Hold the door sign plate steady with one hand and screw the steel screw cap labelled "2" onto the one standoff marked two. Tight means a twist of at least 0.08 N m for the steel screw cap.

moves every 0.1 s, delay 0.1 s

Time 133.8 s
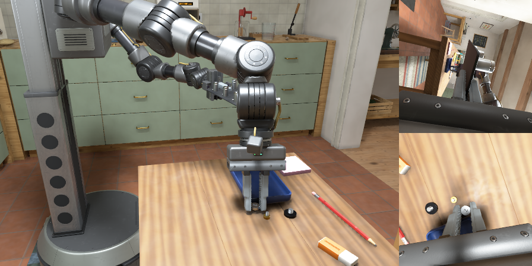C523 R532602381502595470400500495018e483519439 L528576516545501411500400499003e444576611

hold
hold
hold
R500488500
R500474501
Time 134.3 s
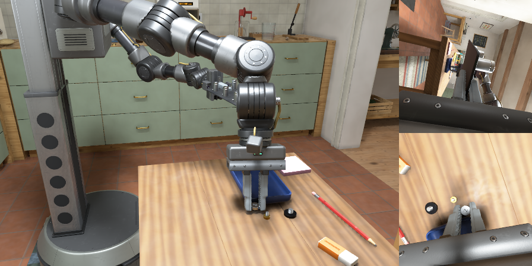C523 R532602381502595470400500495018e483519439 L528576516545501411500400499003e444576611

R500462509500497500500
R502457520500494500500
R504458532500491500500
R506463540501489500500
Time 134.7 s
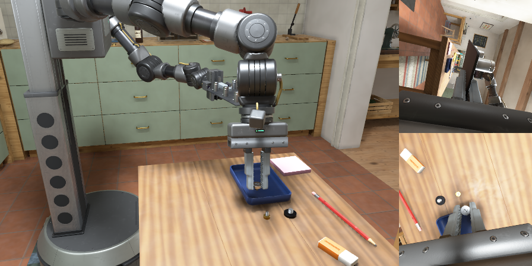C523 R532588384503595470400500491018e477505431 L528576515545501411500400499003e444576611

R507466544500488500500
R507467544500487500500
R506466545500487501500
R506467546501487501500e500475504
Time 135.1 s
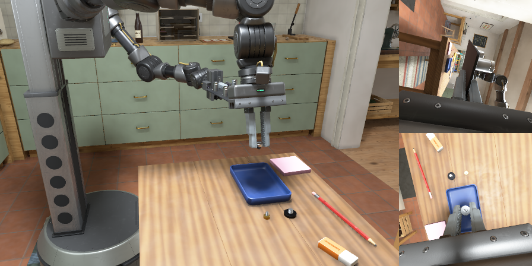C523 R535573401509595470403501475018e471495425 L528576516545501411500400499003e444576611

R507472547501485500500e501476505
R507478547500483500500e502479506
R507487545500482500500
R507495542500481501500
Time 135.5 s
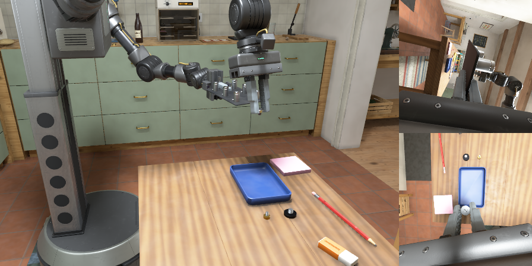C523 R538561420515595473411501455018e470486426 L528576516545501411500400499003e444576611

R507500540501480500500
R506501539501480500500
R506500540501480500500
R506500540500480500500
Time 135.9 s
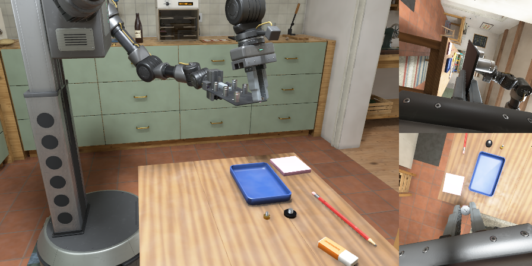C523 R541560436521595478426501432018e472485428 L528576516545501411500400499003e444576611

R506500540500480500500
R506501540500480500500
R506500540500481500500
R506500540501480499500e508492511
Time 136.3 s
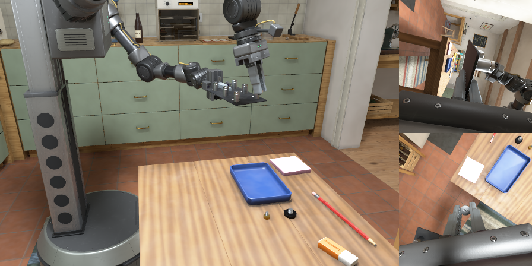C523 R543560452526595484448500414018e475484432 L528576516545501411500400499003e444576611

R505500540501480499500e508493511
R505500540500480500500
R505500540500481500500
R505500540500480500500
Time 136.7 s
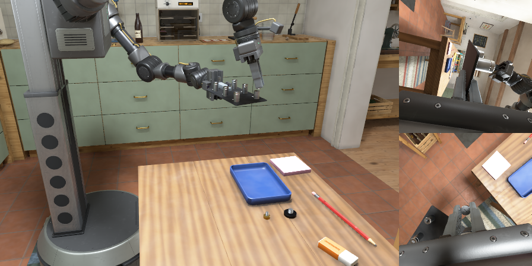C523 R546559469530595493474501403018e479482437 L528576516545501411500400499003e444576611

R505500540500480500500
R504500539500480500500
R505501538501480499500
R504503534501481499500
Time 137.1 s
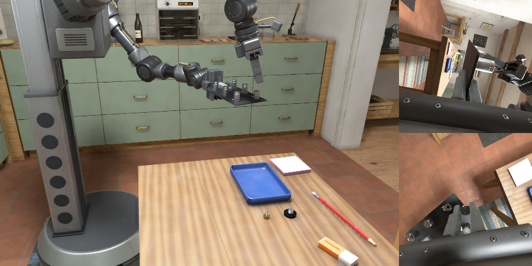C523 R548559485531595501502500400018e484481443 L528576516545501411500400499003e444576611

R503509524500481500500
R501514513500482500500
R500515506500485500500
R499513502501489499500
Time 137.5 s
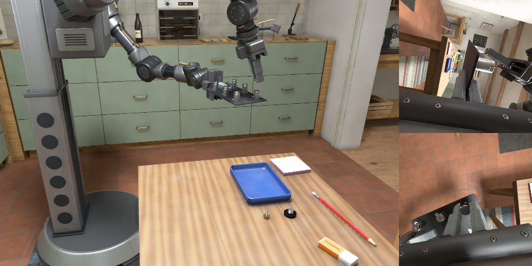C523 R550562495529595509529500404018e487483447 L528576516545501411500400499003e444576611

hold
R498503500500498500500
hold
hold
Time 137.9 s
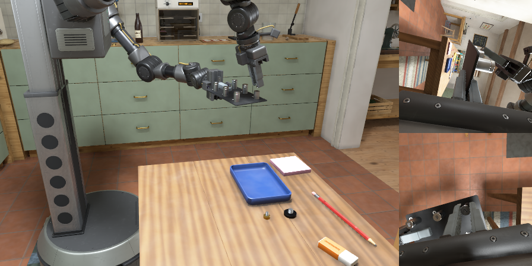C523 R550566496529595513539501408018e487485446 L528576515545501411500400499003e444576611

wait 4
R499500501
hold
hold
R499500500
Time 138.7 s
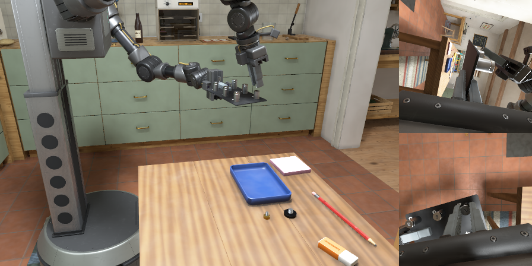C523 R549566496529595513539501408018e487485446 L528576516545501411500400499003e444576611

hold
R499502500
R499506499500500501500
R499508499
R499507499
R500504500
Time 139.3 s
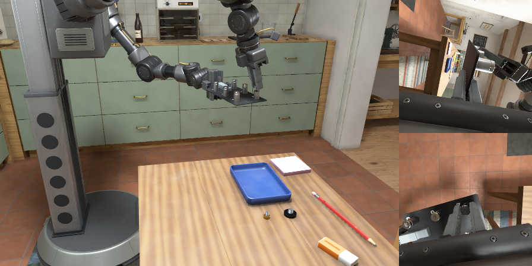C523 R549568495528595513539501408018e487486446 L528576516545501411500400499003e444576611

R500503500
R499502501
R499502501
R499502500501504500500
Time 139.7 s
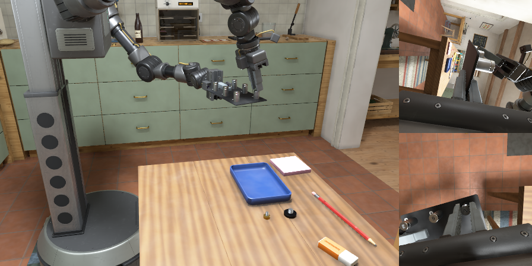C523 R549569495528595513539501408018e487487446 L528576516545501411500400499003e444576611

R499501500500512500500
R499501500500518500500
R499500500500520500500
R499501500500521500500
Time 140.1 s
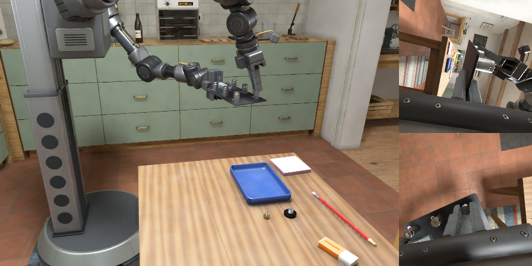C523 R549569495529595508522501402018e488487447 L528576516545501410500400499003e444576611

R499501500500521500500
R499501500500516500500
hold
R499500500500502500500
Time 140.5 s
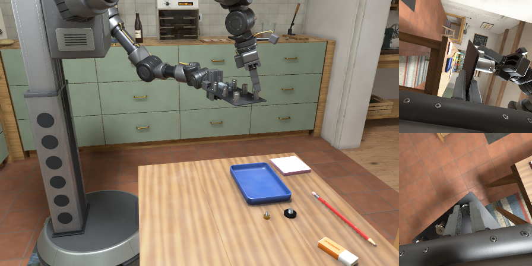C523 R549569495530595500497501400018e490487450 L528576516544501410500400499003e444576612

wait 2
R500501501500500500515
R500501501500500500510
hold
R499500500
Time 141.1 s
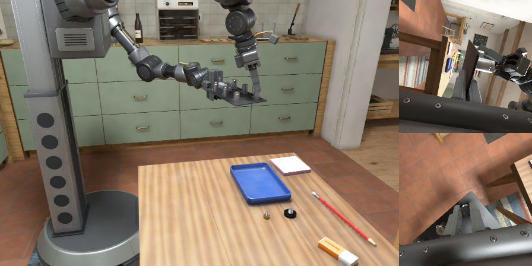C523 R549569495530595500496502400022e490487451 L528576516545501411500400499003e444576612

hold
hold
R499500501500500503500
R499499501500500509500
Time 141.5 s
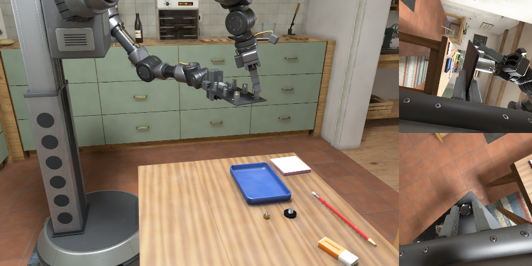C523 R549569495530595500496502400028e490487451 L528576516545501411500400499003e444576611

R499499501500500513500
R498499501500500514500e509490522
R497499501501500514500e509487525
R498497500501500514500
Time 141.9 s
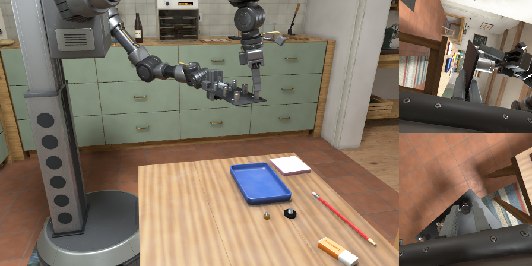C523 R549569495515599500496501400028e493486457 L528576516545501411500400499003e444576611

R498497500500489511500
R499499501499470505500
R499500501499456501500
R499500500500450500500
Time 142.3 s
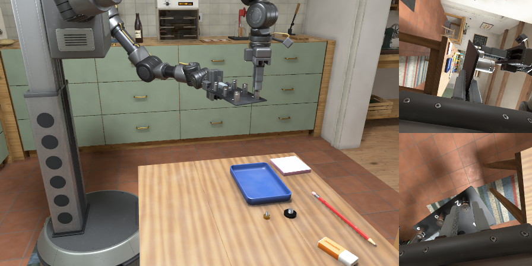C523 R549568495500600501514501401028e496483465 L528576516545501411500400499003e444576611

R499500500500450499500
R499501500500450499500
R499501500500449499500
R499500500500450499500e500497500
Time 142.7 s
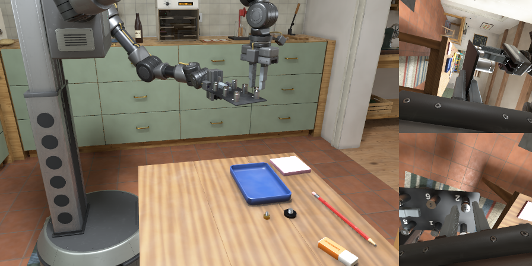C523 R548568495500600501575501434028e496479467 L528576516545501411500400499003e444576611

R500500501500450499500
R499501500500450500500e500502499
R499501500500459500472
R499500500500478500500
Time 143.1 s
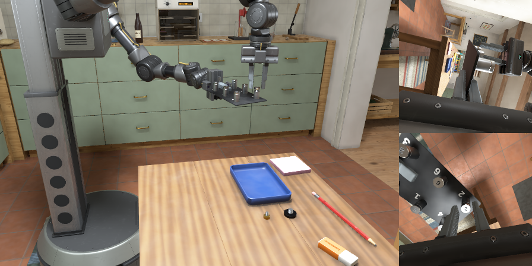C523 R548568495500600501600500500028e496479467 L528576516545501411500400499003e444576611

hold
R499500501500499500500
hold
hold
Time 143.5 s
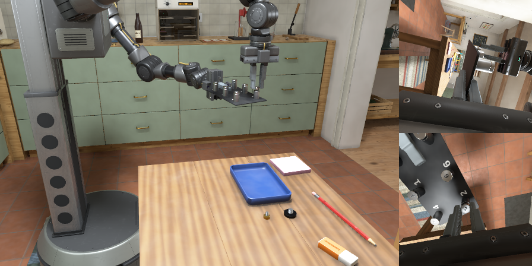C523 R548568495500600501598500519018e496479467 L528576516545501411500400499003e444576611

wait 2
R499500501500523500500
R499500501500546500500
R499501500500558501500
R499501500500559501500
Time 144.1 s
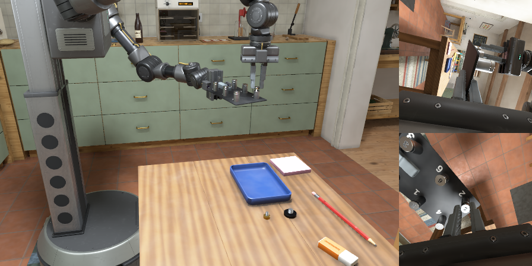C523 R548568495500600501599500489017e496481467 L528576516545501411500400499003e444576611

R499501500500560501500e500503498
R499501501500559500500
R499500501500559500500e499498499
R499500501500559501500e499497500
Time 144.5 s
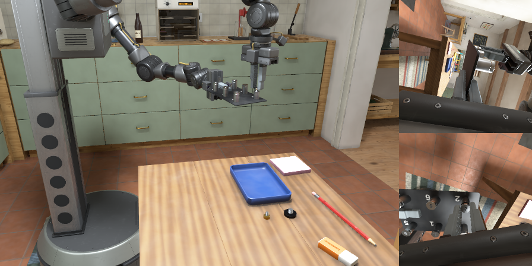C523 R549568495500600501559501419018e497484465 L528576516544501410500400499003e444576611

R499500500500559501500e499495501
R499501501500559501500e499495501
R499501501500559501500
R499500501500559501500e499499499
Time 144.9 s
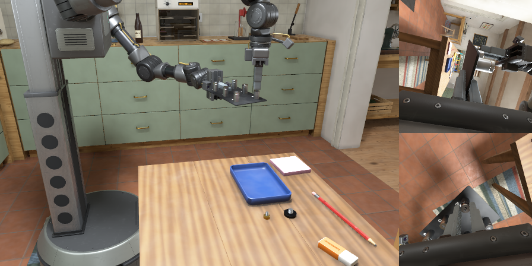C523 R548568495500600501480501402018e496483466 L528576516545501410500400499003e444576612

R499500500500559501500
R499500500500559501500e500498501
R499501500500559501500e500498501
R499501501500559501500e499495501
